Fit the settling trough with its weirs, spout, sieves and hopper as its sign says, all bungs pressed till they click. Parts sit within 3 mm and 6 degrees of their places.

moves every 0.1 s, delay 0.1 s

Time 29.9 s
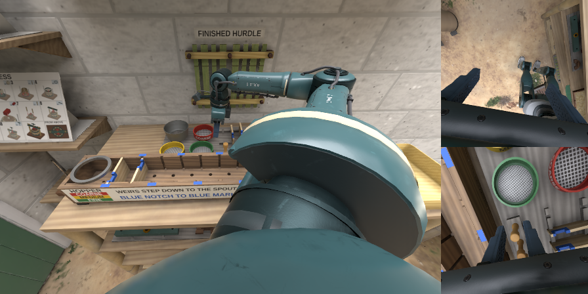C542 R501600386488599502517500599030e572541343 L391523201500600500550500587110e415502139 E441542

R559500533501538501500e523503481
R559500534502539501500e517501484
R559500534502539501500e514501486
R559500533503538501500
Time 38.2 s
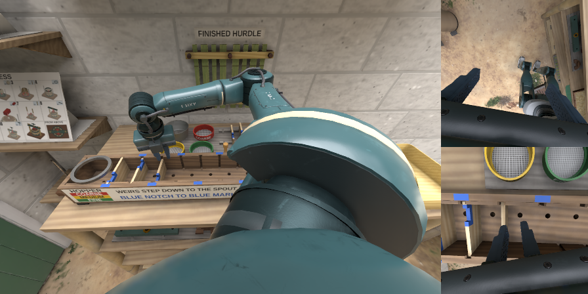C542 R453601353493598516590500543029e534543358 L391523201500600500550500587110e415502139 E441542

R540499536498455498500
R539500535499456497500
R540501535499455497500
R541500536498454497500
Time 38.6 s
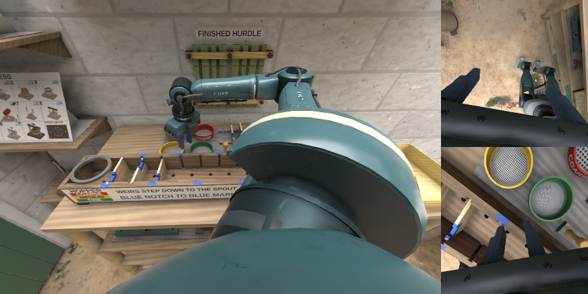C542 R468600367488599508552500585030e549542355 L391523201500600500550500587110e415502139 E441542

R542500537499454497500
R542500536500454497500
R543500537501453497500
R543500538501453497500
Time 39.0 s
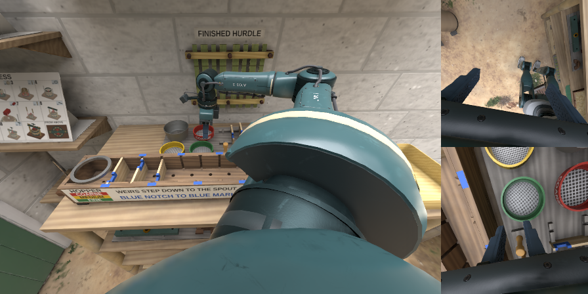C542 R486600383490599499488500599030e559541351 L391523201500600500550500587110e415502139 E441542

R544501539501452497500
R544501539502452497500
R545502540503452497500
R544506540503452498500
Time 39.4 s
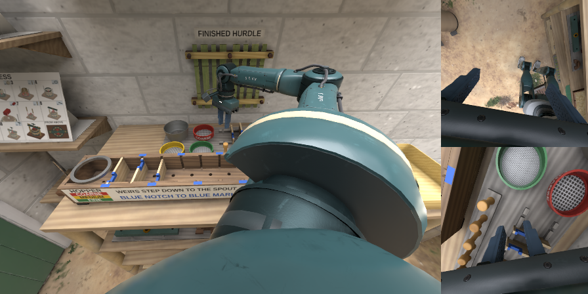C542 R508601401496600496421499562030e561541350 L391523201500600500550500587110e415502139 E441542

R541515537502454498500
R534529532502461499500
R525537524502471499500
R514533513502484499500
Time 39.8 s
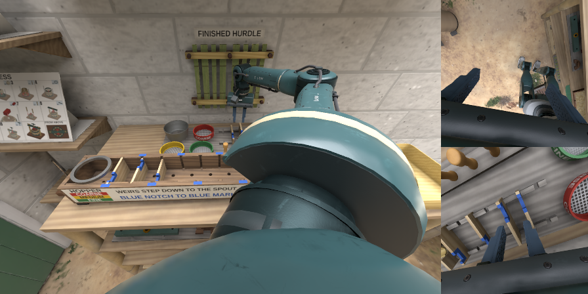C542 R522607415499600498401499510030e558542351 L391523201500600500550500587110e415502139 E441542

R504522504501494500500
R500510500501498500500
hold
hold
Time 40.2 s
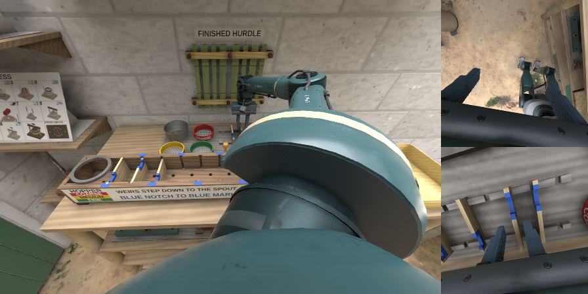C542 R526617419500600500400500495030e556544352 L391523201500600500550500587110e415502139 E441542

hold
R499508500
R498517500
R498521500
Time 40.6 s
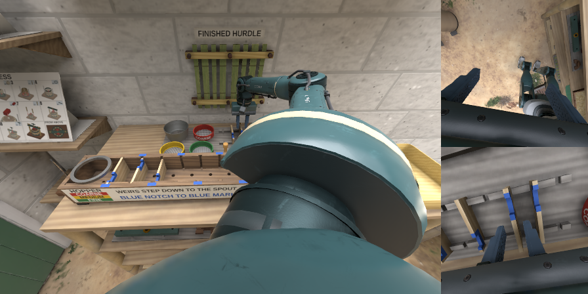C542 R526619419500600500400500496030e555545353 L391524201500600500550500587110e415502139 E441542

R500519500500501500470
R500511500
hold
hold
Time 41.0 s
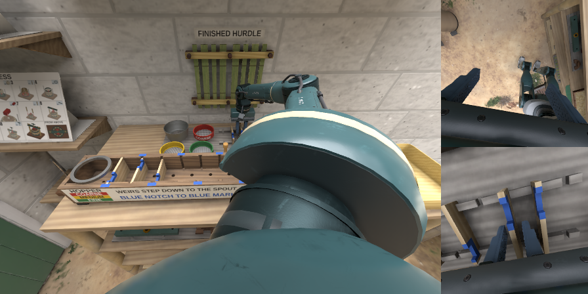C542 R526626419500600500400500496021e553546353 L391523201500600500550500587110e415502139 E441542

hold
hold
hold
hold
R500491500
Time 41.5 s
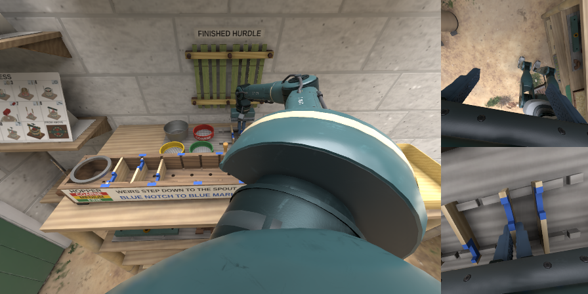C542 R526626419500600500400500496007e553546353 L391523201500600500550500587110e415502139 E441542

R500479500
R499462500
R499448499499501500500
R494442493499509500500
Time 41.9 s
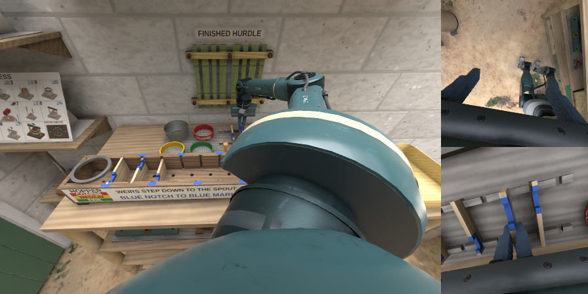C542 R525617419500600500400500496007e556544352 L391523201500600500550500587110e415502139 E441542

R486445485500520500500
R477460474500532500500
R470475466500542500500
R467489463500546500500
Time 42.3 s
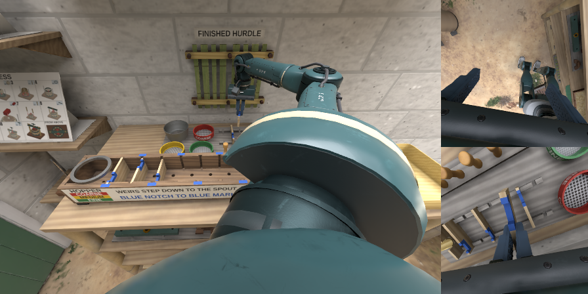C542 R518594410500600500405500531007e563540349 L391524201500600500550500587110e415502139 E441542

R466497462499547500500
R466500460499548500500
R464500459500549500500
R464500459500550500500
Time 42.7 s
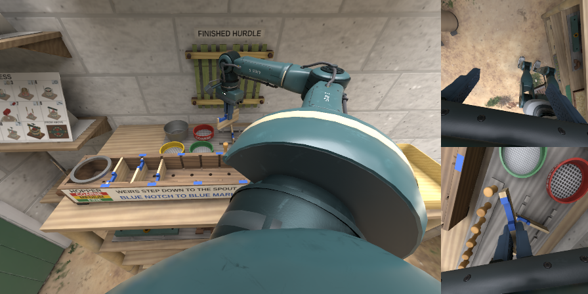C542 R504592394500600500448500585007e563540349 L391523201500600500550500587110e415502139 E441542

R464501459499550501500
R465501460500550501500
R465500460500550500500
R465500460500550500500
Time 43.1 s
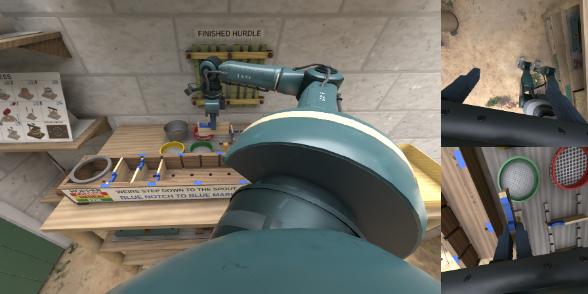C542 R489592376500600500518500598007e558541351 L391523201500600500550500587110e415502139 E441542

R465500460500550500500e477503510
R465500460499550500500e474502510 Le501498499
R465501460499551501500e471504510
R466506461500549500500e468504510
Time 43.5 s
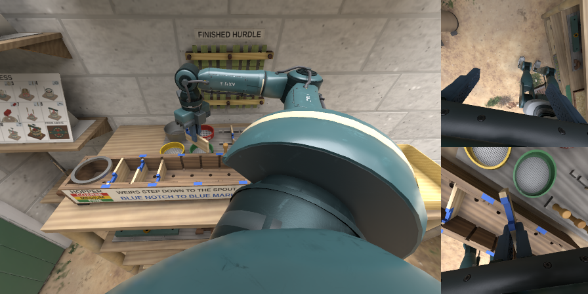C542 R474592359499600499580501561007e547543356 L391524201500600500550500587110e415502139 E441542

R468511463500546500500e467505508
R477515473500534500500
R488517486500519500500
R496512495
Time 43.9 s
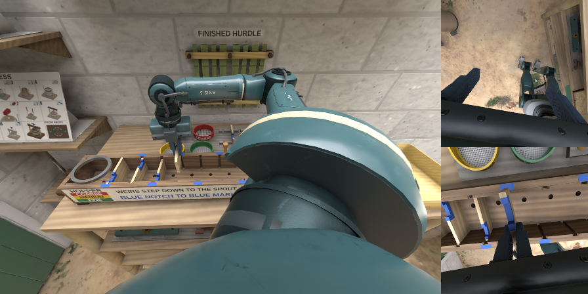C542 R463597345499600500600501508007e536545358 L391524201500600500550500587110e415502139 E441542

R499505499500502501500
hold
hold
R500501500500501499500
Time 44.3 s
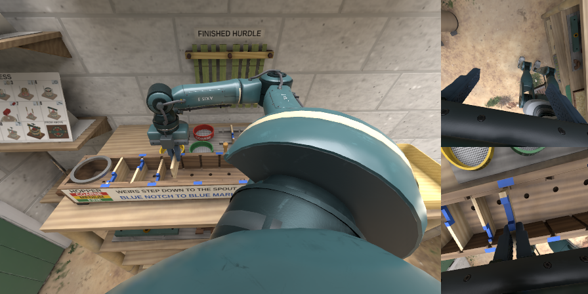C542 R462599345498600500600502505007e536545358 L391524201500600500550500587110e415502139 E441542

R500503500
R500507500
R500512500
R500518500
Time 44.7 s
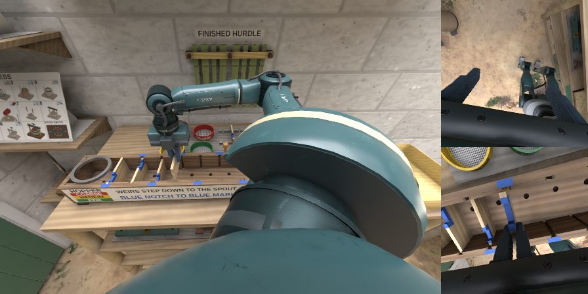C542 R462601345499600500600501504007e536546358 L391524201500600500550500587110e415502139 E441542

R500524499
R500532499
R500538500
R500533500
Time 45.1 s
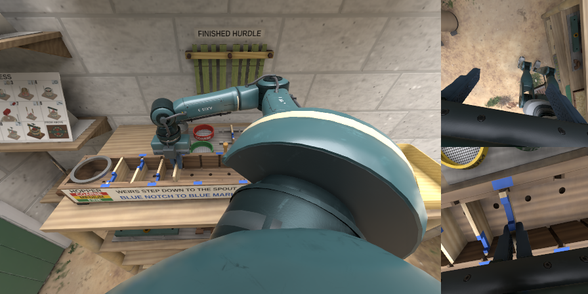C542 R462611344500600500600500504007e535549358 L391524201500600500550500587110e415502139 E441542

R501522500500500500500
R501510500
R500503500
hold
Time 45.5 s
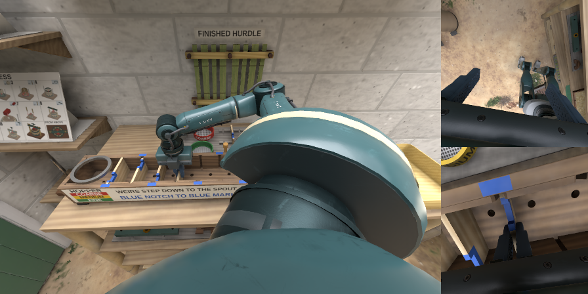C542 R462621345499600500600501504007e534552358 L391524201500600500550500587110e415502139 E441542

hold
R500500500499500500514
hold
R500500500500500500500
hold
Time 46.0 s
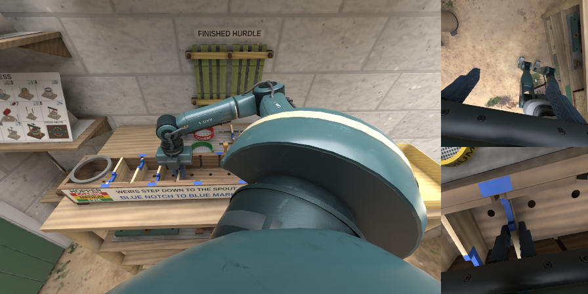C542 R462621345499600499600501504019e534552358 L391524201500600500550500587110e415502139 E441542

R500495500
R500486500
R500474500
R500462501
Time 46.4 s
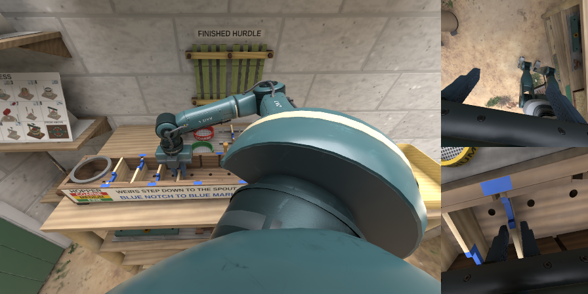C542 R462619344499600500600501504021e535551358 L391524201500600500550500587110e415502139 E441542

R508460506
R523468515
R539480524500500499509
R549489531
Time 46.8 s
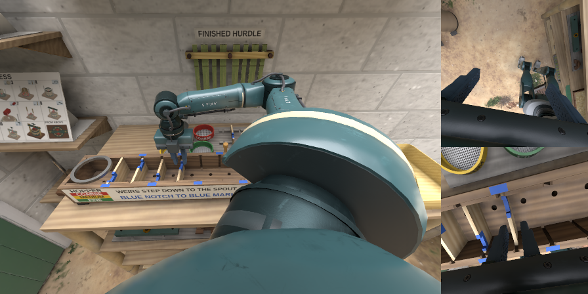C542 R468602349499600500600501504021e546545356 L391524201500600500550500587110e415502139 E441542

R554495533
R556498534
R556500535
R556500534e538491476
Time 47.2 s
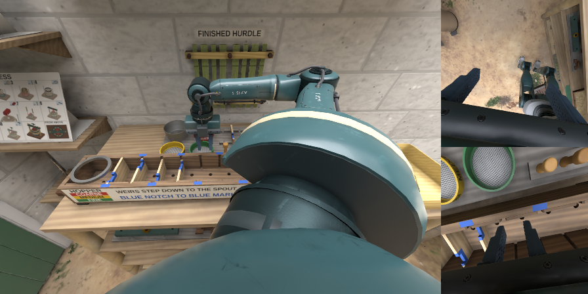C542 R491600363500600500600500504030e567539347 L391524201500600500550500587110e415502139 E441542

R556500534
R556500534
R557500535
R556499535500499499500
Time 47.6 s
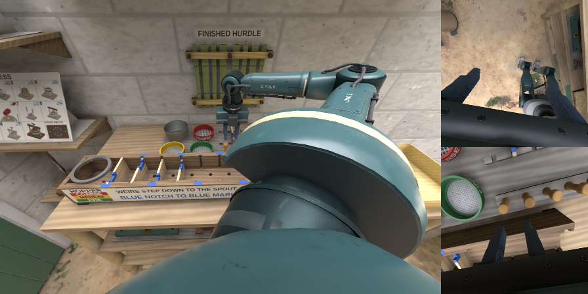C542 R513601376499600499600501503030e577536339 L391524201500600500550500587110e415502139 E441542

R555500534e511497488
R555500534e509500490
R556500534e505502495
R556500534
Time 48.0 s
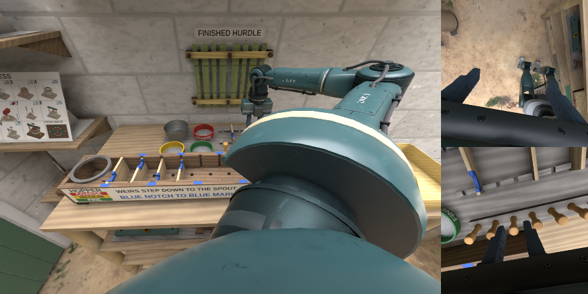C542 R537600391500600499600500504030e582534333 L391523201500600500550500587110e415502139 E441542

R555504534
R553510533
R547521530
R538536524
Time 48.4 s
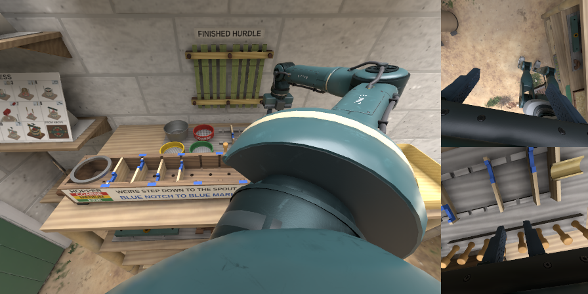C542 R563604407499600499600501504030e579536337 L391524201500600500550500587110e415502139 E441542

R525539516
R511531508
R503519503
R500508500
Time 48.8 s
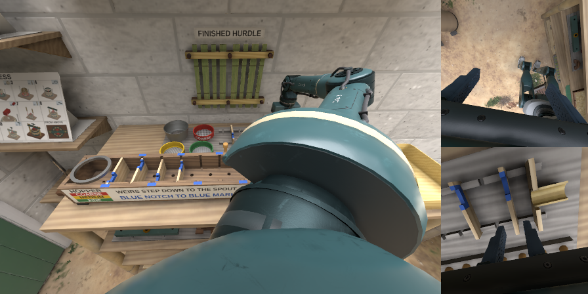C542 R572617413499600500600501504030e574539341 L391524201500600500550500587110e415502139 E441542

hold
R499500500
hold
R500505500
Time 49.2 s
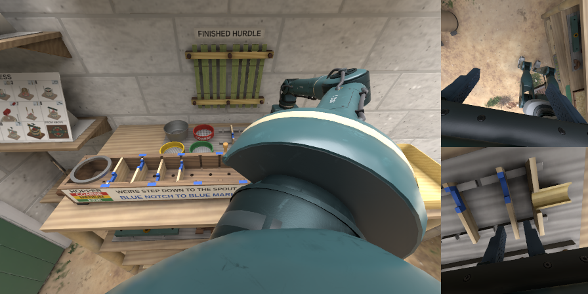C542 R572619413500600500600500504030e573539342 L391524201500600500550500587110e415502139 E441542

R500514499
R500520499
R499522499
R500517500500500499470
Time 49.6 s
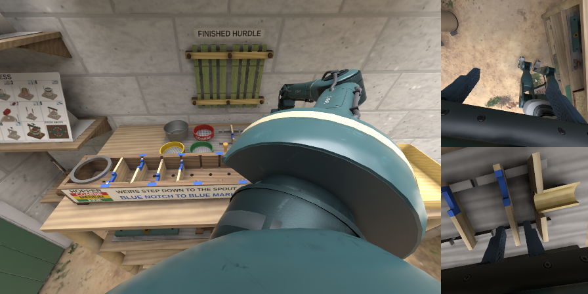C542 R572626413500600500600500504030e570541344 L391524201500600500550500587110e415502139 E441542

hold
hold
hold
hold
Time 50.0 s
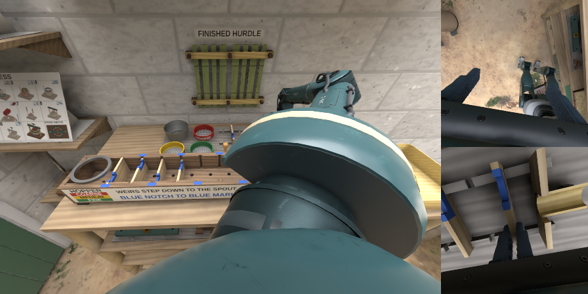C542 R572628413501600500600499504008e569541345 L391524201500600500550500587110e415502139 E441542

hold
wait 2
R500491500
R500480500e512497493
R500462500e517496487
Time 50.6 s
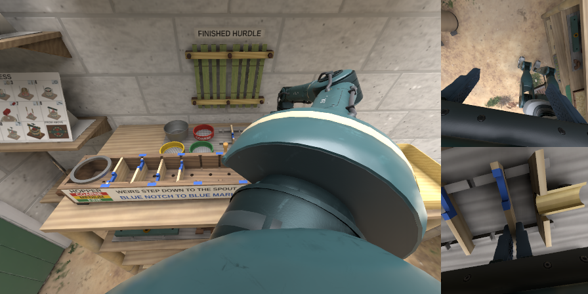C542 R572624413501600500600499504007e571540343 L391524201500600500550500587110e415502139 E441542

R498448499500499501500
R491443494500492501500
R481445487499482500500
R467459479499468500500
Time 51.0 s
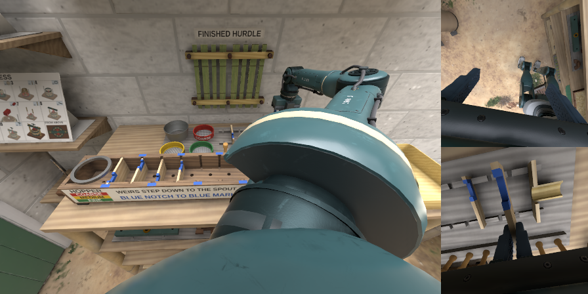C542 R568601410500600500599500517007e579537337 L391524201500600500550500587110e415502139 E441542

R456474472499456500500
R450488467499451500500e511497487
R448496466499450500500e507501492
R448500467498450500500e502503498
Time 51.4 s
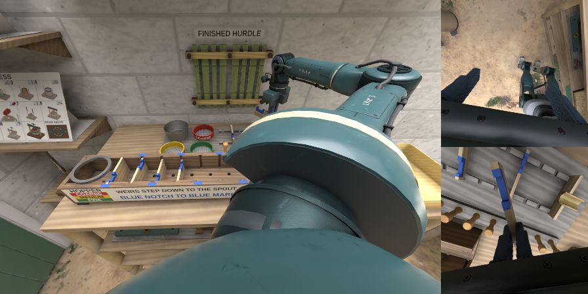C542 R552594399501600501573498569007e583534332 L391523201500600500550500587110e415502139 E441542

R447501467498449501500
R447502466498449501500
R448502466499450500500
R448501466499450500500
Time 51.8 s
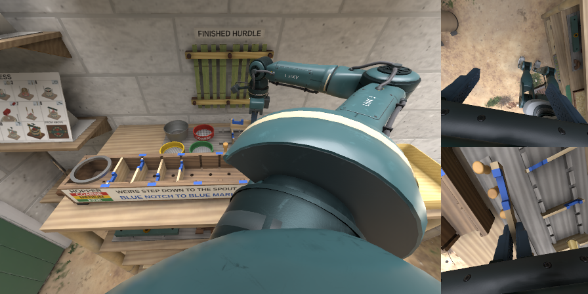C542 R530594385501600501507499600007e583535332 L391524201500600500550500587110e415502139 E441542

R449501466499450501500e486506515
R449500467499451501500e482507518
R449500467499451500500e477508522
R450501467499451500500
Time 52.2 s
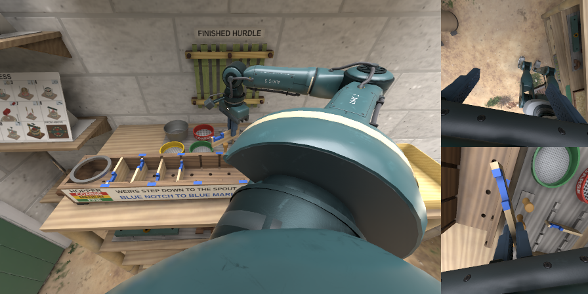C542 R508594370500600502437499578007e577536338 L391523201500600500550500587110e415502139 E441542

R450503467499451500500
R452508468499452500500
R455513471499456500500
R469516480500471500500
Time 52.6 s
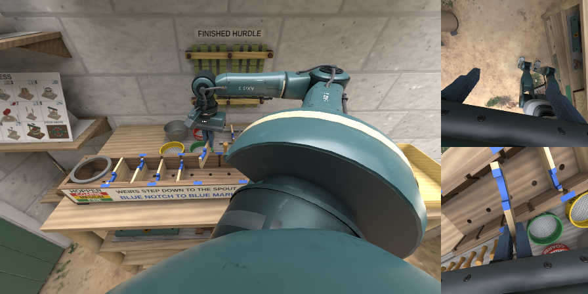C542 R487596356500600501401500517007e564540349 L391524201500600500550500587110e415502139 E441542

R485516490500485501500
R496510497
R500504499
hold
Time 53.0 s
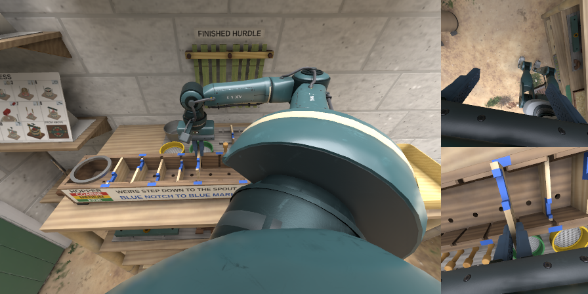C542 R481601352499600501400499496007e556542352 L391523201500600500550500587110e415502139 E441542

hold
R499501501
R498503502
R498507501
R499512500
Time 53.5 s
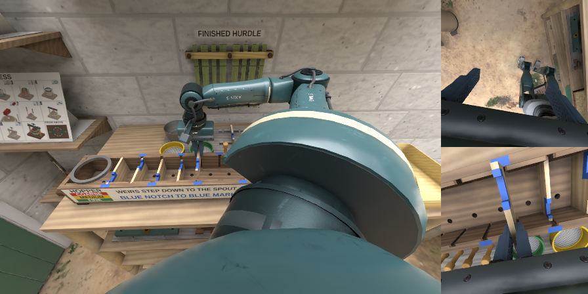C542 R480602353499600501400499496007e555542353 L391524201500600500550500587110e415502139 E441542

R500518500
R501524500
R501532500
R500537500
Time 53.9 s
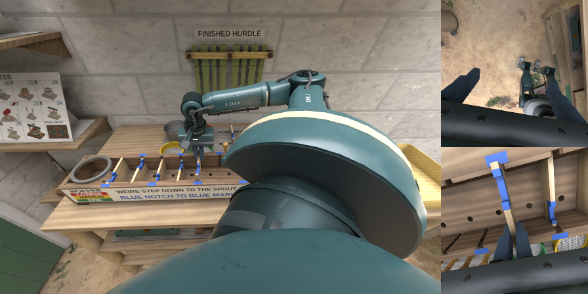C542 R480609353499600501400499496007e555544353 L391524201500600500550500587110e415502139 E441542

R500532500
R501522500
R501510500
hold
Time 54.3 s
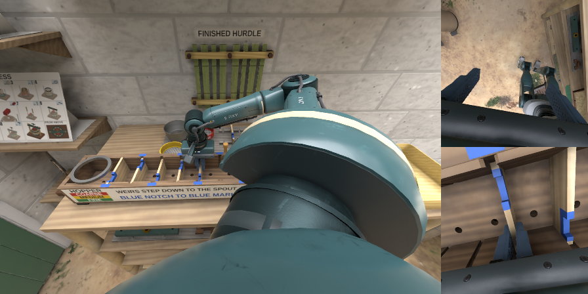C542 R480623353499600501400499496007e552546354 L391524201500600500550500587110e415502139 E441542

R501501500500500499500
hold
hold
R500501500500500500514
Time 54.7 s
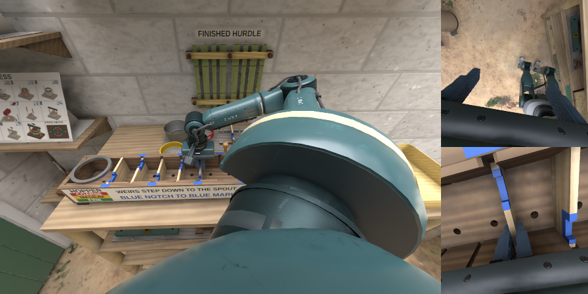C542 R480623353499600501400499496007e552547354 L391524201500600500550500587110e415502139 E441542

hold
hold
hold
R500498500
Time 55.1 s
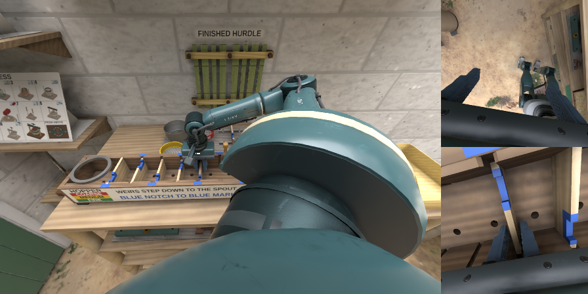C542 R480623353499600501400499496021e552547354 L391524201500600500550500587110e415502139 E441542

R500490500
R500479500
R500465500
R501456503
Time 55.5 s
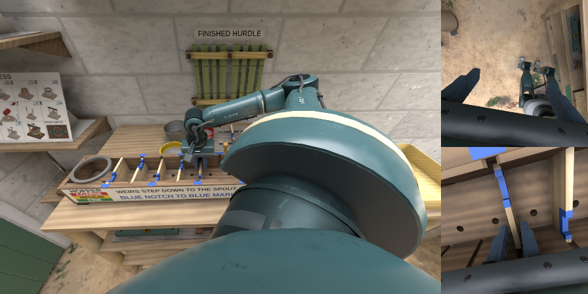C542 R480619353499600501400499496021e553546354 L391523201500600500550500587110e415502139 E441542

R508460515
R516471531500500499509
R524483546
R529492555
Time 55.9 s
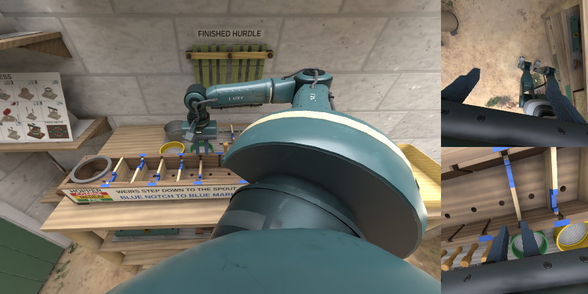C542 R484603359499600501400500496021e558542352 L391524201500600500550500587110e415502139 E441542

R532497559
R532499559
R531501559500499500500
R531502559
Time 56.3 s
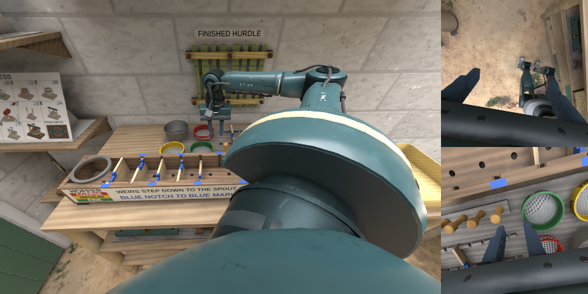C542 R498600387499600501400499496030e563540349 L391524201500600500550500587110e415502139 E441542

R531508558500500499500
R529518555500500499500
R524533545
R518544533e477511510
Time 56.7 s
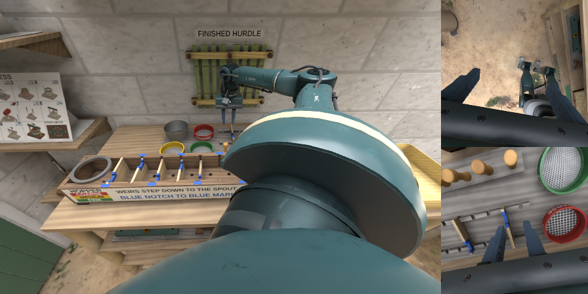C542 R509604408499600499400499496030e558542352 L391524201500600500550500587110e415502139 E441542

R510540519e482509507
R503528507e489506505
R500515501
R499505500
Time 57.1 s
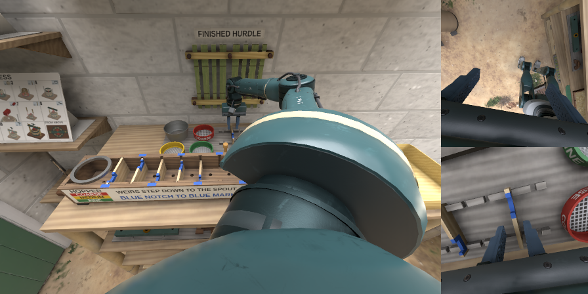C542 R515620418500600500400500496030e550546355 L391524201500600500550500587110e415502139 E441542

hold
hold
hold
hold
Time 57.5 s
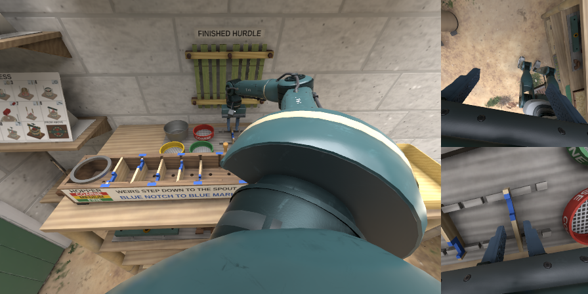C542 R514620418500600500400500496030e550546355 L391523201500600500550500587110e415502139 E441542

R499509501
R499517501
R499521500
R500519501500500500470
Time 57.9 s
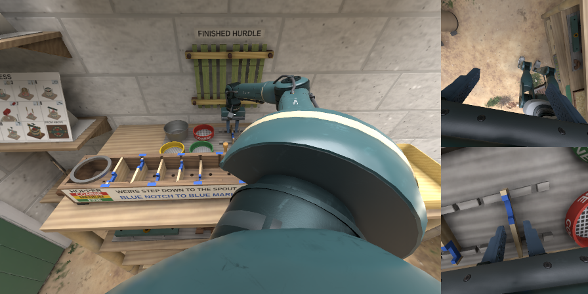C542 R514626418500600500400500496030e548548355 L391523201500600500550500587110e415502139 E441542

R500511500
hold
R501500500
hold
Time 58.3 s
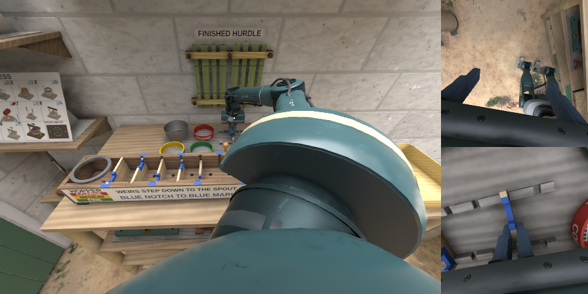C542 R514629418500600500400500496008e546549355 L391523201500600500550500587110e415502139 E441542

hold
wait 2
R499491500
R499479500
R499461500
